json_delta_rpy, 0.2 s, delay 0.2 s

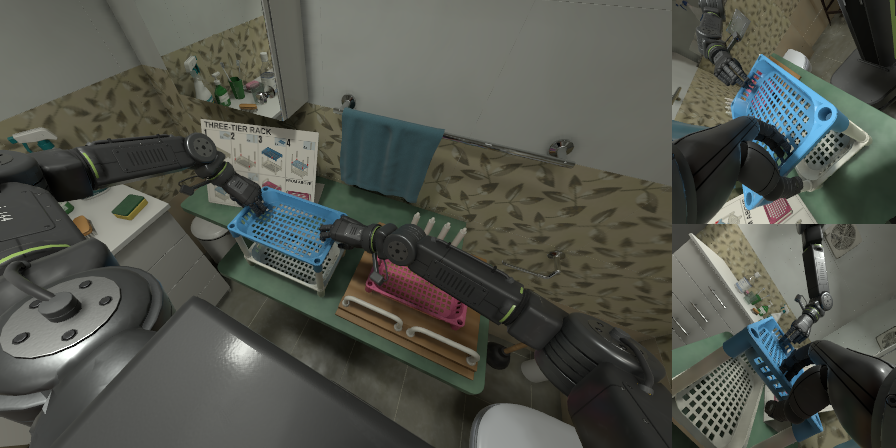R 425 211 190, 18 46 -87, -15 89 44, 33, tips 13 17 104, 20 62 105, 5 63 105, -9 35 54, -18 33 48. L 412 466 190, 21 16 -97, -8 99 14, 34, tips 13 -16 104, 20 -63 105, 6 -63 105, -8 -34 55, -18 -33 49. Base. Head 28 52. Camera 120 39 707, 54 29 -79, 48 -88 0

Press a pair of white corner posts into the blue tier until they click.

{"right": {"position": {"x": 2.3, "y": -2.2, "z": 24.3}, "rotation": {"roll": -0.1, "pitch": 0.1, "yaw": -0.5}, "grip": 0.42, "ring": {"ring_x": 0.0, "ring_y": -1.1, "ring_z": 0.6}, "little": {"little_x": -0.4, "little_y": -0.2, "little_z": 1.0}}, "left": {"position": {"x": 2.7, "y": -3.2, "z": 23.5}, "rotation": {"roll": -0.1, "pitch": 0.1, "yaw": 0.5}, "grip": 0.43}}
